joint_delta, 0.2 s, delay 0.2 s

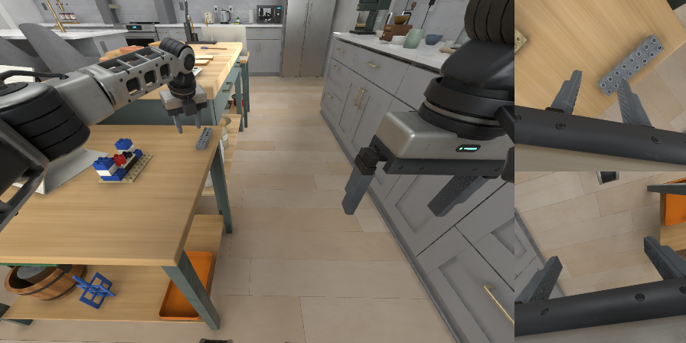R joints 106 53 -74 130 -63 105 -98, 291 -179 161, 0 0 -100, 0 100 0, 110. L joints 94 18 -85 42 73 -88 -120, 659 235 85, 25 18 -95, 59 -81 0, 48. Torso joints 226. Base. Camera 125 2 358, 76 2 -65, 3 -100 0

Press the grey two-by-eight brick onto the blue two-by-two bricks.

L459525521534478674226500 B500500500
